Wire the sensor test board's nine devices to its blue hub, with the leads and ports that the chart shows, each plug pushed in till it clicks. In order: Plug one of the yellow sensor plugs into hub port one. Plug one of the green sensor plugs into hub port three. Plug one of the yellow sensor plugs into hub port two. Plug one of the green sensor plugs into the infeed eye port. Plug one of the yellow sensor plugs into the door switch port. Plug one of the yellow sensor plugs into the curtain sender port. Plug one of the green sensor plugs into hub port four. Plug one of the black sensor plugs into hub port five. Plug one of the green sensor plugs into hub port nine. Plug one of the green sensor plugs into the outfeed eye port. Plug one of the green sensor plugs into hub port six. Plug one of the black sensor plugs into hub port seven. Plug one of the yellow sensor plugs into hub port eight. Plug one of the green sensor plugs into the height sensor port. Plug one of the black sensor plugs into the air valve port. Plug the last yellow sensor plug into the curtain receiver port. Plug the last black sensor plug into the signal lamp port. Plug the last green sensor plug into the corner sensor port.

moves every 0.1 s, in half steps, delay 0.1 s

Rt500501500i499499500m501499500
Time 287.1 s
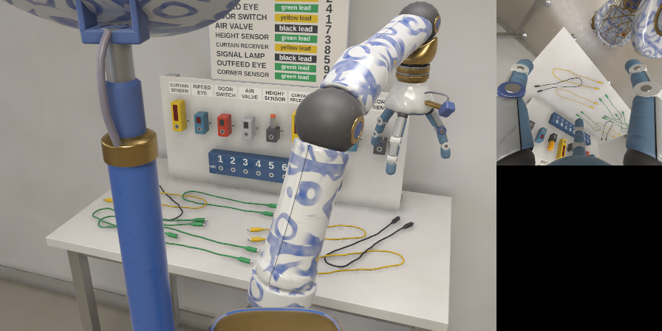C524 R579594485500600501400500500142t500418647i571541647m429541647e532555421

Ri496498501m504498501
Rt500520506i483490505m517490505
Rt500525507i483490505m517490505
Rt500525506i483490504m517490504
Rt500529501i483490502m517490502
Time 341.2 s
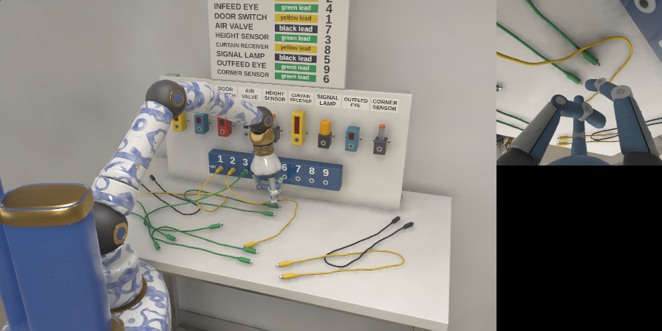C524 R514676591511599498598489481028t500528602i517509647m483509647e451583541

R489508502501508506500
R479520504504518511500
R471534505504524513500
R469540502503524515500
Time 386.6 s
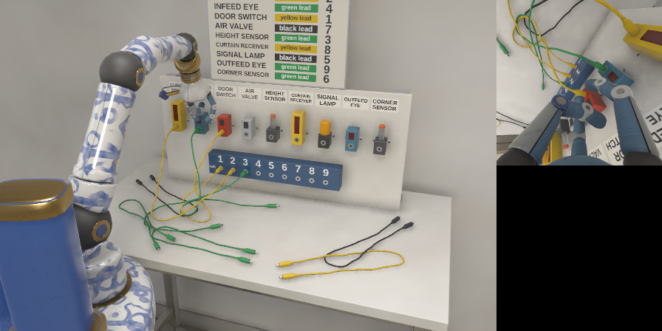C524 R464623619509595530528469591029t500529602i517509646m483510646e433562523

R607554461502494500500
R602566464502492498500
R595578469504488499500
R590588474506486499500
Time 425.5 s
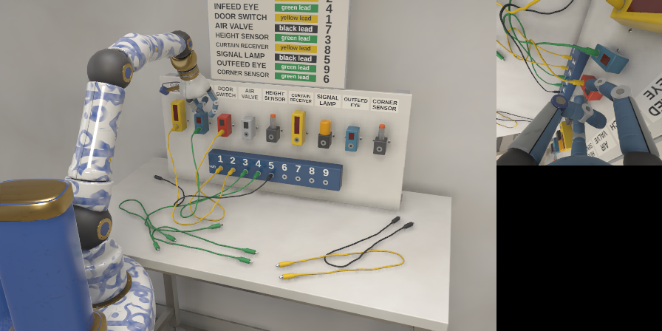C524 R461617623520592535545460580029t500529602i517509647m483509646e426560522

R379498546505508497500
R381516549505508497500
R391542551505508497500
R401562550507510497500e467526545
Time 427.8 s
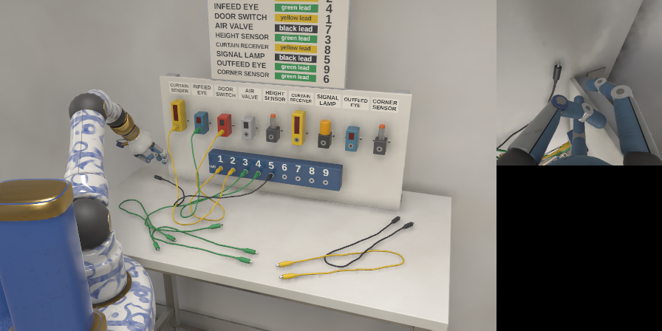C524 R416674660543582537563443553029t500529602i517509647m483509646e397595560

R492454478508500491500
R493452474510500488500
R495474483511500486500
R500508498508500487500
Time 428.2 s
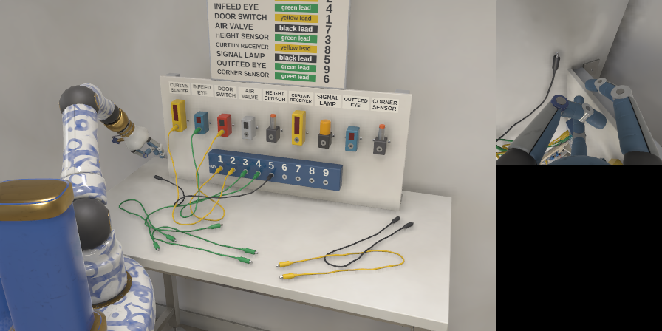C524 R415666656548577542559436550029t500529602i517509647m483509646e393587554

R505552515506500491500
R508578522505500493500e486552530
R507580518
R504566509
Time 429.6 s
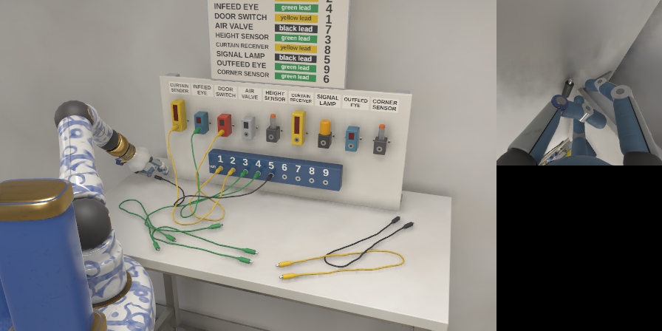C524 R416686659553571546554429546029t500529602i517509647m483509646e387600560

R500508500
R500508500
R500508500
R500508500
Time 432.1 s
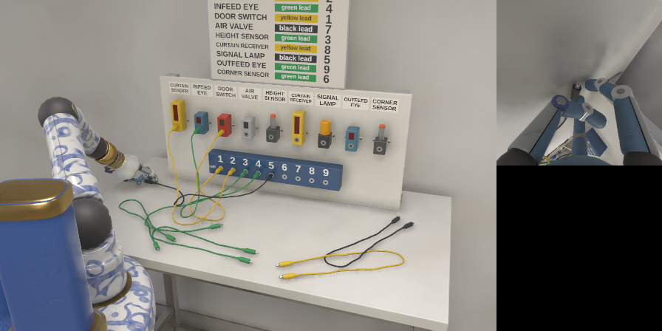C524 R408688648553571547553429546028t500529602i517509646m484510646e378595554

R481458474
R492436488
R499434496
R500448498
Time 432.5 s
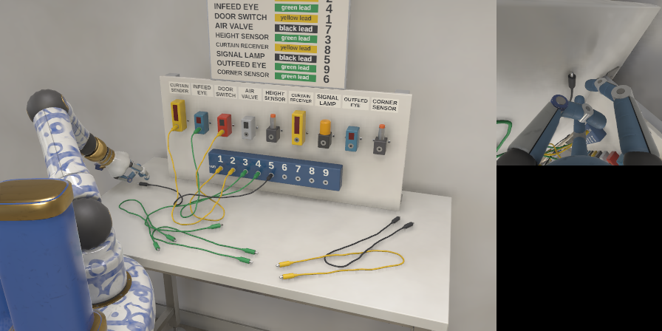C524 R403680642553571547553429546028t500529602i517509646m484510646e376588548

R500472500
R500490500
hold
hold
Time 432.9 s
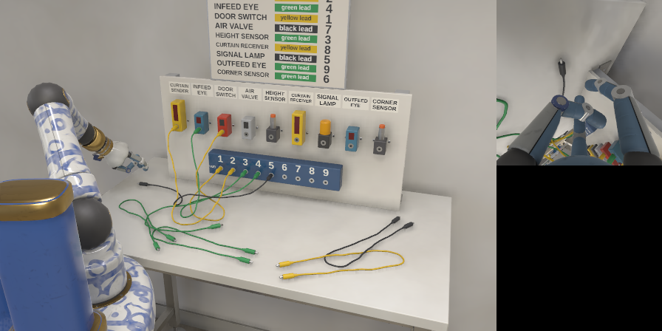C524 R403673642553571546554429546028t500529602i517509646m484510646e378584546

R498490491500504502500
R496478479497510506500
R494460458492520511500
R497446438489528514500
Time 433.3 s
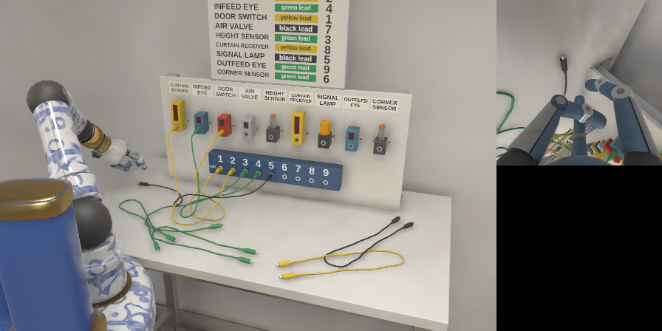C524 R402670639554573543558432545028t500529602i517509646m484510646e379582544

R503434419486532518500
R512430405486534520500
R528438395488532518500
R545454392491528517500
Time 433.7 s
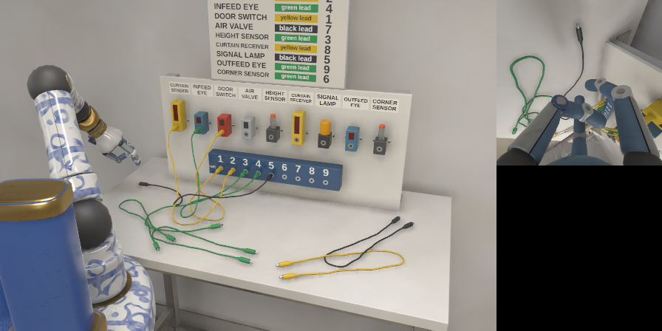C524 R403657621551582525575443535028t500529602i517509646m484510646e385571536

R563472394493522513500
R574486398494518509500
R586500402495512507500
R593512408495508505500
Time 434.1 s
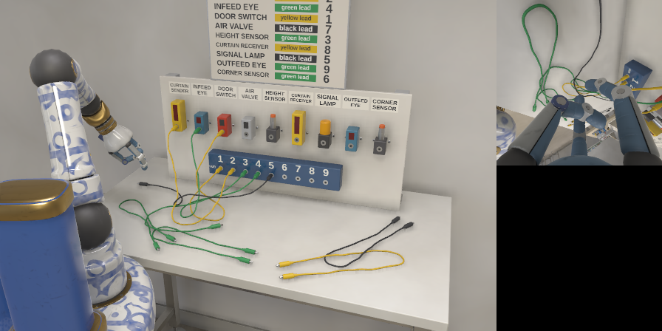C524 R416652599546587516583451526028t500529602i517509646m484510646e395559520

R598520413497508504500
R599526417497506504500
R600532421497506504500
R600534423497508504500
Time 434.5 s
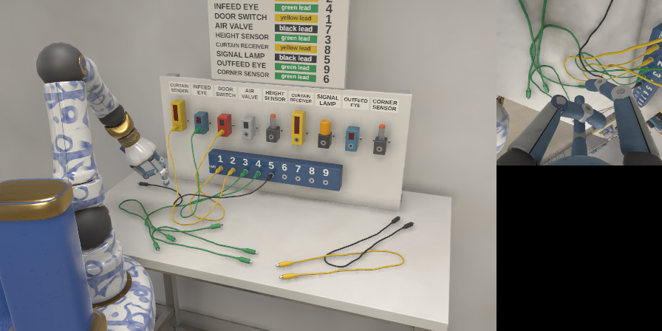C524 R436657581544589513586454523028t500529602i517509646m484510646e405553508

R600534425497510506500
R600534425497512507500
R600536425496514509500
R598534425498518512500
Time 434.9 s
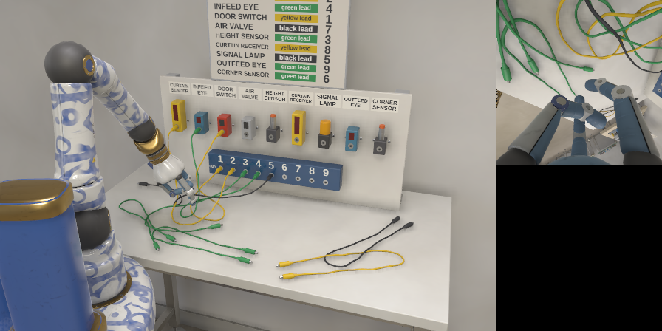C524 R457664565541591508589459517028t500529602i517509646m484510646e411552503

R598532423497524514500
R598530421499528516500
R596528421498532520500
R595524418499536524500
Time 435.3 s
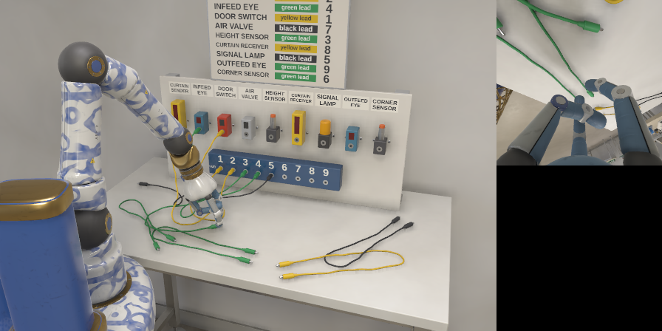C524 R475671550532595502594467504028t500529602i517509646m484510646e417553507

R585518425501536525500
R571514434504534523500
R550508450503526517500
R533504467502518511500
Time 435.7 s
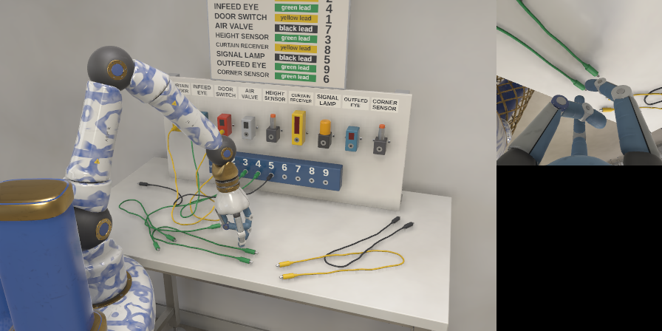C524 R494675533513599497596486476028t500529602i517509646m484510646e429557512

R515502485501510504500
hold
hold
hold
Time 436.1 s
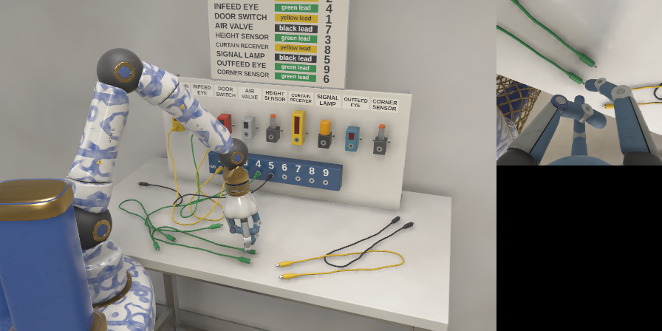C524 R497676530510599497595490470028t500529602i517509646m484510646e434558513

hold
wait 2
R489510502
R479520504500502500500
R472532507
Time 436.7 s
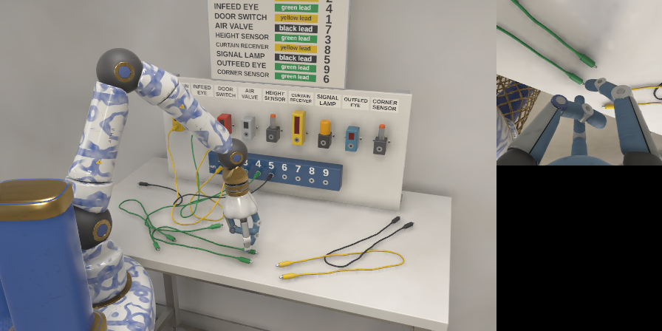C524 R496677530510599497595490471028t500529602i517509646m484510646e434558514

R472540507500502500500
R481536505
R492524500
R500510500
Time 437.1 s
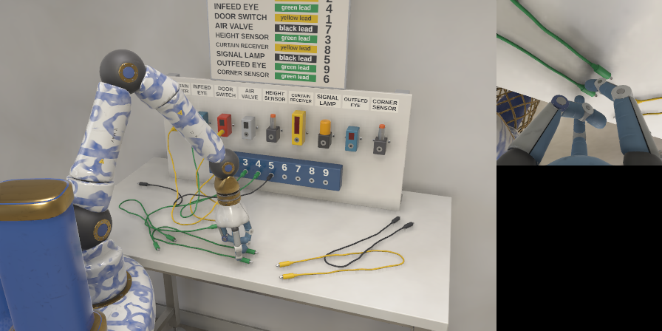C524 R491683531510599497595490469028t500529602i517509646m484510646e435560517

hold
R500500500
hold
hold
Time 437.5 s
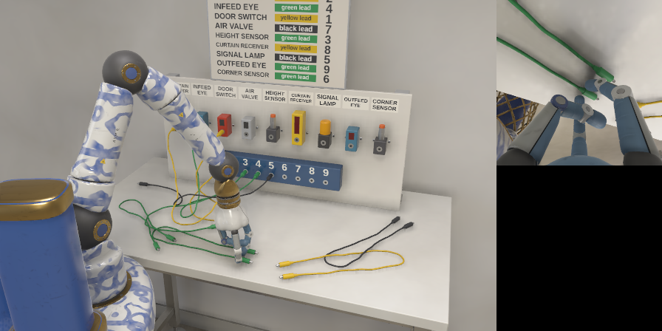C524 R491686531510599497595490469028t500529602i517509646m484510646e435560518

R500502500
R500504500
R500504500
R500504500
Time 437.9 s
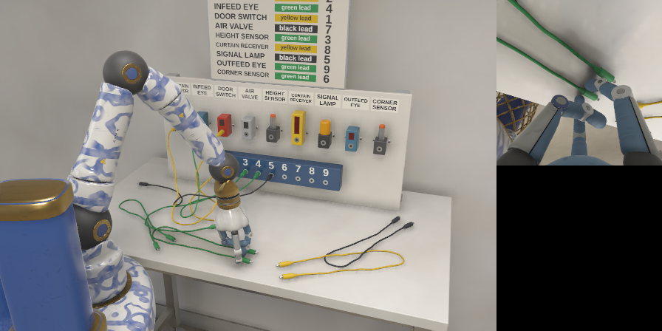C524 R491686531510599497595490469028t500529602i517509646m484510646e436560518

R500504500
R500504500
R500504500
R500500500i499501501m499500501
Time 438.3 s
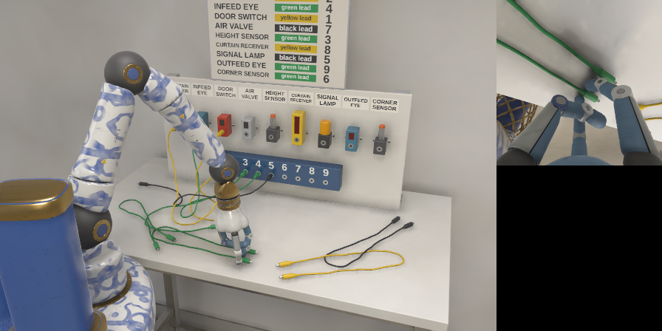C524 R491687531510599497595490469028t500529602i517509646m484510646e436561518

Ri499501502
Ri499502502
Rm498499501
Rm500499500
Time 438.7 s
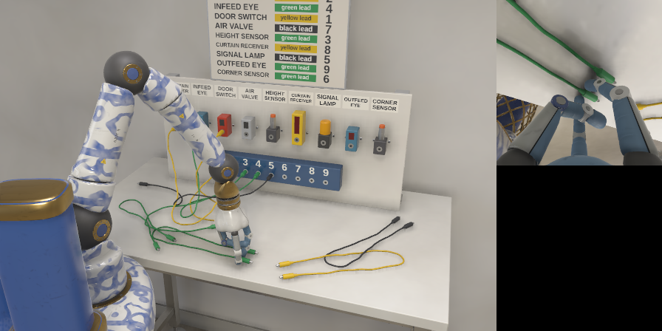C524 R491686531510599497595490469028t500529602i516509647m483510647e436560518

Ri501503501
Ri502503500m502500499
R500500498500502500500
Ri503503499m501500499
hold
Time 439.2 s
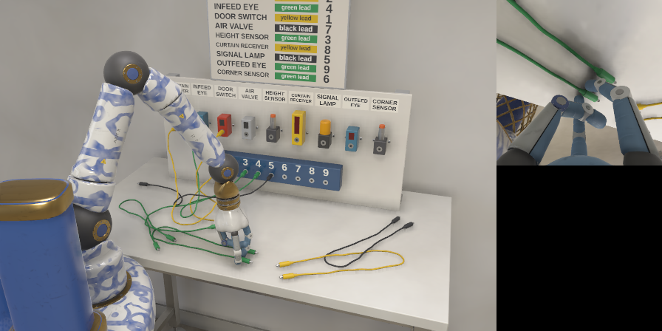C524 R491686531510599497594490469029t500529602i516511647m484509647e436560518

Ri500499499m499500500
Ri499498500
hold
R500498500
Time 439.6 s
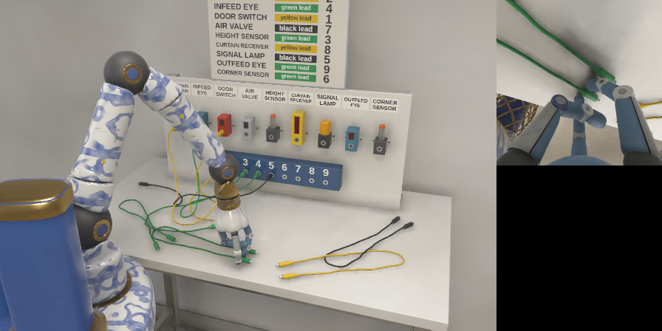C524 R491686531510599497594490468029t500529602i518511646m484509646e436560518

Ri499499500
R500498502
hold
hold
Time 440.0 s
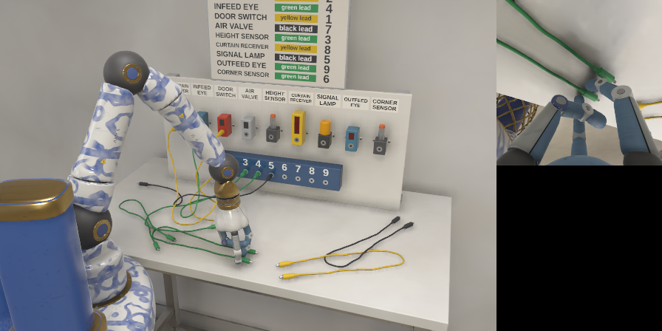C524 R491686531510599497594490468029t500529602i517510646m483509646e436560518

hold
Ri492495500m508496500
Ri485491492m515492492
Rm515492492
Ri486492491m514492491
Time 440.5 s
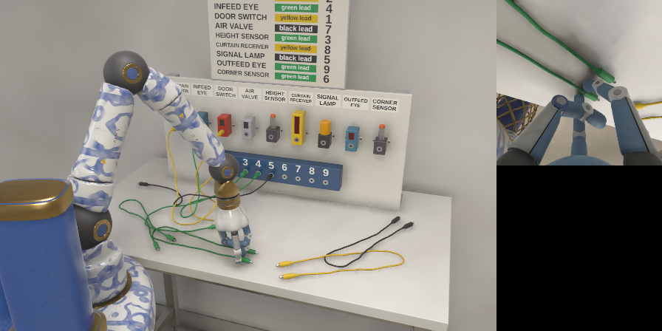C524 R491686531510599497594490468020t500529602i511506646m489506646e436560518

Ri485494490m515494490
Ri484497490m516496490
Rt500499499m515498491
Rt500499498
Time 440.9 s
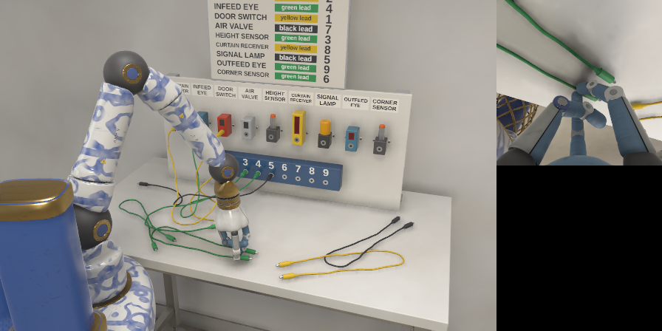C524 R491686531510599497594490468013t500529602i508500642m492500642e436560518

Rt500499498i485499491
hold
hold
R500492500
R500484500
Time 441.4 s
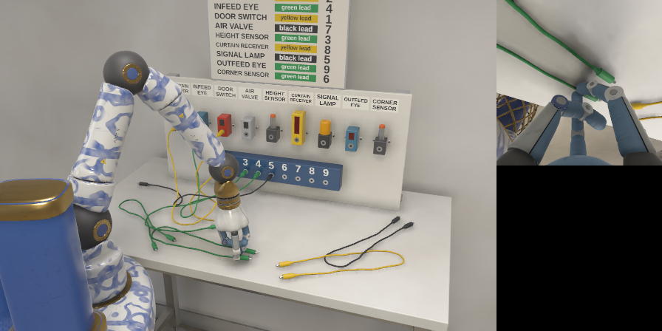C524 R491686531510599497594490468012t500528600i508500642m492500642e436560518

R500472500
R500462500
R500456498
R500456500
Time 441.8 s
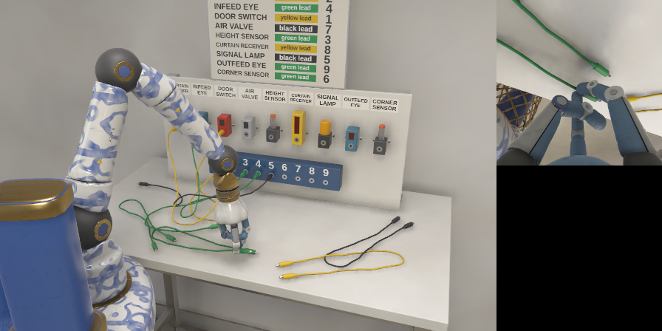C524 R491680531510599497594489469012t500527600i508500642m492500642e433558515

R500464500
R500474500
R500486500
hold
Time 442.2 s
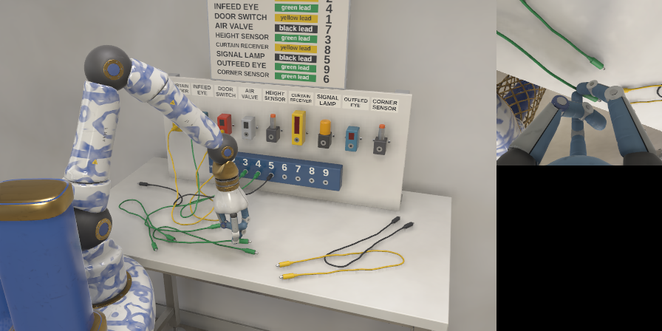C524 R491673531510599497594490468012t500528600i508500642m492500642e429556510

hold
hold
B499499500
B498494500
B496488500
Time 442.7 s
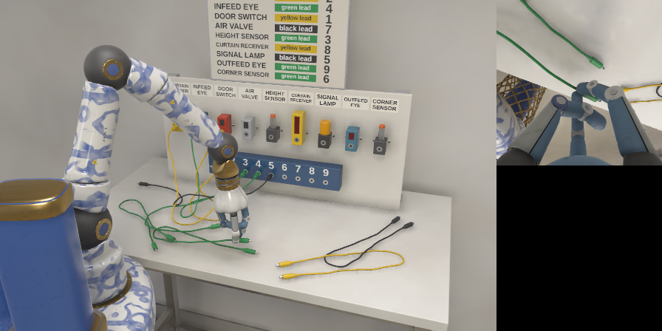C524 R491673531510599497594489468012t500527600i508500642m492500642e429556510

B494481500
B491476500
B489470501
B488465501
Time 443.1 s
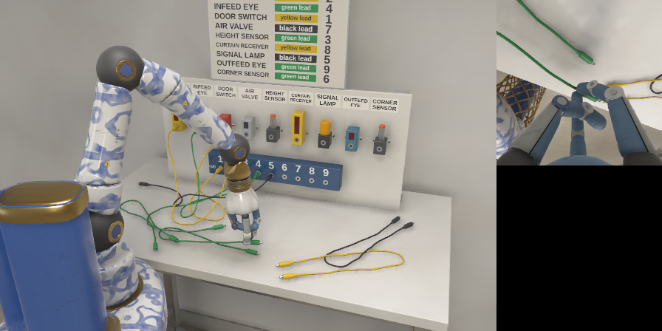C524 R500673528510599497594489469012t500528600i508500642m492500642e436556507

B487461501
B485458501
B484455501
B484454500
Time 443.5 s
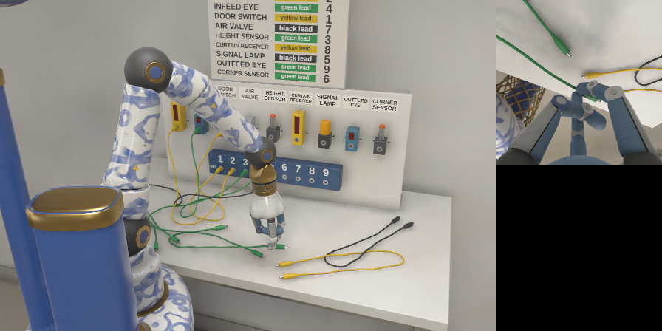C524 R516673523510599497594489469012t500528600i508500642m492500642e452556502

B484453500
B484454501
B484455501
B485458501
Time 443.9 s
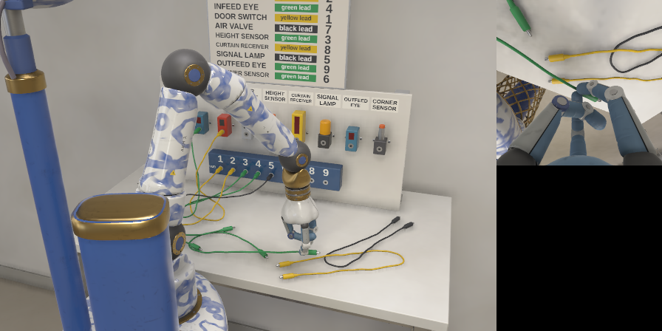C524 R536673516510599497594490469012t500527600i508500642m492500642e471556495

B486461501
B488465500
B490470500
B491476500
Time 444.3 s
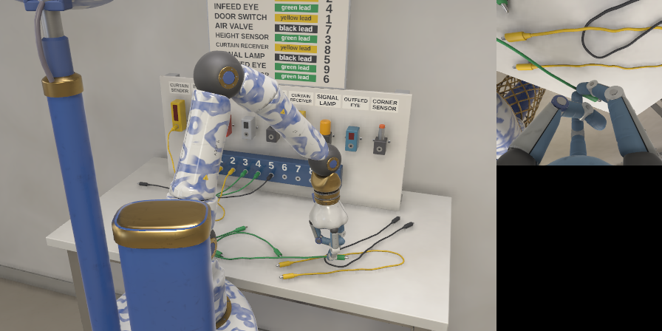C524 R551673511510599497595490469012t500528600i508500642m492500642e488556490

B493482500
B496488500
hold
hold
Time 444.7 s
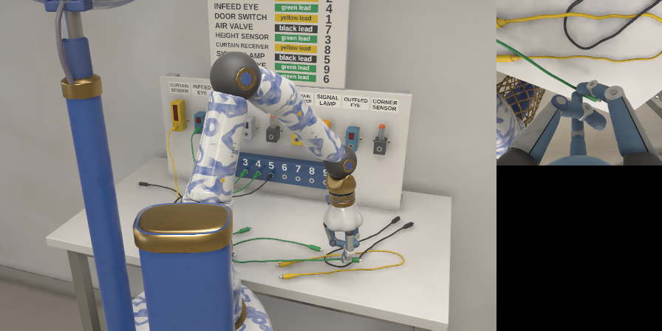C524 R558673509510599497595490469012t500527600i508500642m492500642e496556487

hold
hold
hold
hold
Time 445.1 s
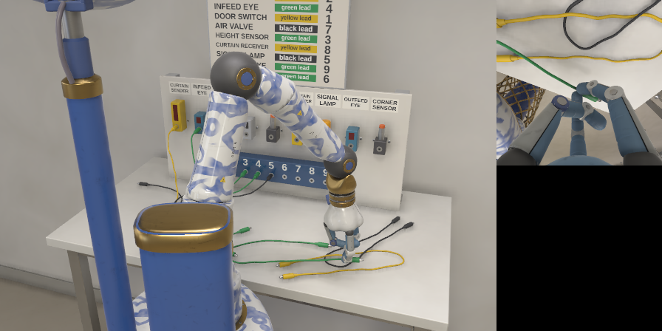C524 R558673509510599497595490469012t500528600i508500642m492500642e496556487

hold
R498498512500492500500
R494494529500482500500
R490490555500468500500
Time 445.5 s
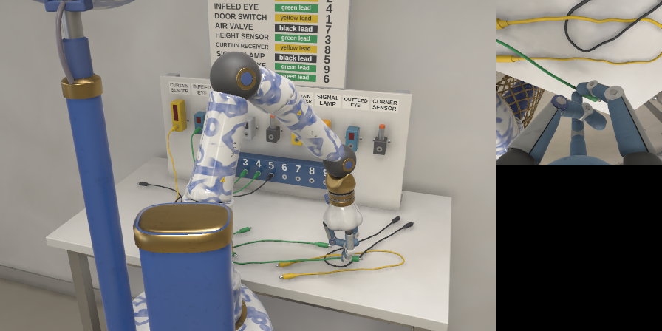C524 R558672510510599497596490473012t500528600i508500642m492500642e496556487

R486488577500456502500
R481486598500442502500
R479484612502434502500
R480482618502430502500
